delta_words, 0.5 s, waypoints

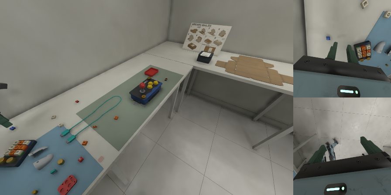R 498 250 114, 0 100 1, 95 0 -30, 110. L -597 378 251, 1 100 -1, 86 -1 -50, 30. Base. Head 0 43. Camera 460, 0 68 73, 100 0 0

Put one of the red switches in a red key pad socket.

R right 0 L left 39 up 1 away 54 tipaway 0 E500500
